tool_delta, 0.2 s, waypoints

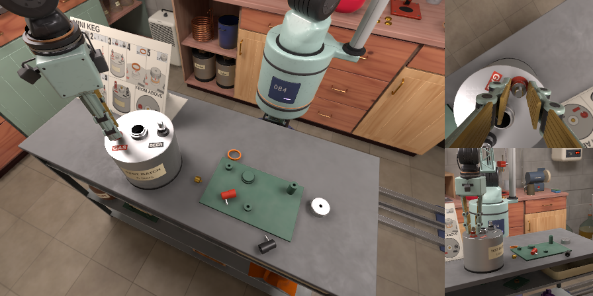R -297 463 389, 0 100 0, -46 0 89, 30. Camera 671, 1 82 57, 100 -1 0

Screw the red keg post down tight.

R500500499500500501485
